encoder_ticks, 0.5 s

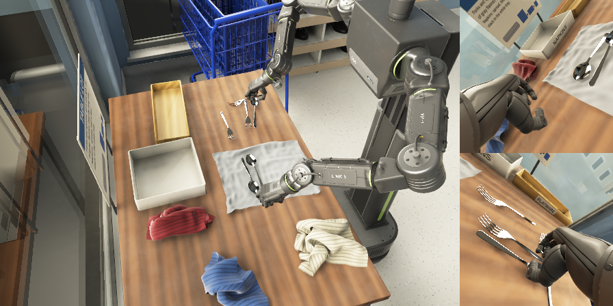R joints 56 70 -101 124 12 -64 101, 404 -291 854, 0 1 -100, 95 -31 0, 8, tips 14 25 90, 15 54 91, 6 36 62, -9 33 56, -18 33 50. L joints 79 62 -109 103 48 -32 46, 525 263 902, 0 0 -100, -94 33 0, 10, tips 14 -24 91, 15 -55 92, 5 -37 62, -8 -34 55, -17 -33 49. Torso joints 797. Base. Camera 789 919 1906, -14 -66 -74, -97 24 -3
2680,2848,904,3459,2181,1319,3202,8,14,25,90,15,54,91,6,36,62,-9,33,56,-18,33,50,2948,2756,805,3222,2595,1682,2571,10,14,-24,91,15,-55,92,5,-37,62,-8,-34,55,-17,-33,49,797,0,0,2048

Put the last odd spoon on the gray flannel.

2675,2848,904,3454,2175,1322,3208,8,14,25,90,14,54,91,5,36,62,-9,34,55,-18,33,50,2948,2756,805,3222,2594,1682,2572,9,14,-23,91,15,-55,92,5,-37,62,-8,-34,55,-17,-33,50,797,0,0,2048
